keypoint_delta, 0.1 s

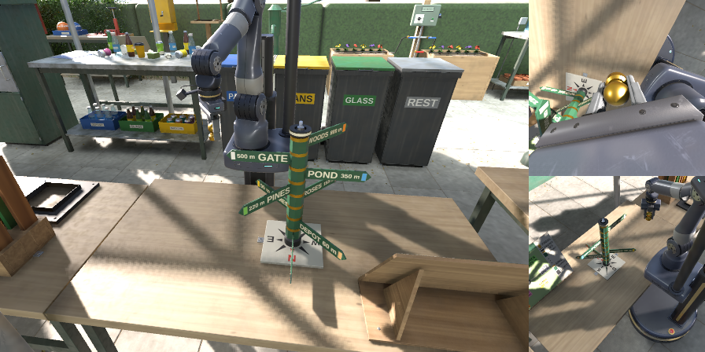R -165 387 871, 1 100 3, -45 -2 89, 37. Base. Camera 729, 0 54 84, 100 0 0

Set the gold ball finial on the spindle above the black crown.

R540460470501499510499501481 B500500500
